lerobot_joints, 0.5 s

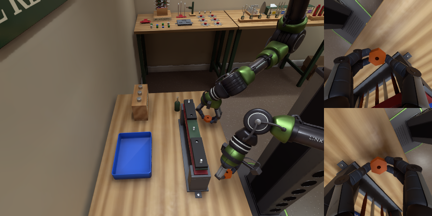R joints -37 -26 109 -38 -68 -106, 306 -131 42, -1 0 -100, -89 46 1, 28, tips 0 -21 143, 12 23 146, -12 24 146. L joints -32 -28 115 -39 -75 -104, 302 160 70, -1 1 -100, 79 61 0, 27, tips 0 21 143, 12 -24 146, -12 -22 146. Torso joints 809. Base. Camera 513 455 684, 2 -72 -69, -100 1 -3
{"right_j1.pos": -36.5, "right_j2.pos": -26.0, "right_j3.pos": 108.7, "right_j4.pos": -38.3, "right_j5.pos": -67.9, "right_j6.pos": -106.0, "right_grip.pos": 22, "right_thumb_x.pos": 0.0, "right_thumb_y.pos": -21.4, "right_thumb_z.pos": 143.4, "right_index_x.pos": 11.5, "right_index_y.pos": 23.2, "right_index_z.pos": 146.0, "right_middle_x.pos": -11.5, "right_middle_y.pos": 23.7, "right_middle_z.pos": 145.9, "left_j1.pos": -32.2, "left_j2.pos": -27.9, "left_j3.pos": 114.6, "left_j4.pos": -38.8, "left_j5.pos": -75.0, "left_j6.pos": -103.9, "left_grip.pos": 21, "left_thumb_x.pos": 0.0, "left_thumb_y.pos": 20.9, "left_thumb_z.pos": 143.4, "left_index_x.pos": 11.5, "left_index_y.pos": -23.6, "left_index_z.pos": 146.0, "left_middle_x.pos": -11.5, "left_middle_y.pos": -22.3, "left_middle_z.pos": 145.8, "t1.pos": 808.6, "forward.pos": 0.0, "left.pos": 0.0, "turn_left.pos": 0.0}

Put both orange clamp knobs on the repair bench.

{"right_j1.pos": -36.7, "right_j2.pos": -24.8, "right_j3.pos": 104.1, "right_j4.pos": -39.5, "right_j5.pos": -66.3, "right_j6.pos": -102.3, "right_grip.pos": 10, "right_thumb_x.pos": 0.0, "right_thumb_y.pos": 6.2, "right_thumb_z.pos": 130.9, "right_index_x.pos": 11.5, "right_index_y.pos": -3.3, "right_index_z.pos": 135.5, "right_middle_x.pos": -11.5, "right_middle_y.pos": -1.8, "right_middle_z.pos": 136.3, "left_j1.pos": -31.1, "left_j2.pos": -27.4, "left_j3.pos": 105.7, "left_j4.pos": -39.4, "left_j5.pos": -63.4, "left_j6.pos": -104.4, "left_grip.pos": 10, "left_thumb_x.pos": 0.0, "left_thumb_y.pos": -6.2, "left_thumb_z.pos": 131.3, "left_index_x.pos": 11.5, "left_index_y.pos": 1.4, "left_index_z.pos": 136.0, "left_middle_x.pos": -11.5, "left_middle_y.pos": 2.1, "left_middle_z.pos": 135.9, "t1.pos": 808.7, "forward.pos": -0.1, "left.pos": 0.0, "turn_left.pos": 0.0}
